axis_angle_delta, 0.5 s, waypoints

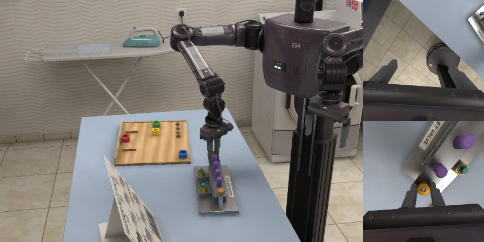R 390 -142 949, 0 0 -100, 100 2 0, 27. L 401 345 1197, 0 0 -100, 0 -100 0, 110. Base. Camera 1603 1032 1861, -60 -68 -42, -74 67 -2

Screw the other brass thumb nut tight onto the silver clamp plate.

right position: -0.1 0.0 0.0; rotation: 0.00 0.00 -1.00 60.5; gripper: 1.6
left position: 0.0 0.0 0.0; rotation: 0.92 -0.38 0.05 0.1
base: 0.0 0.0 0.0
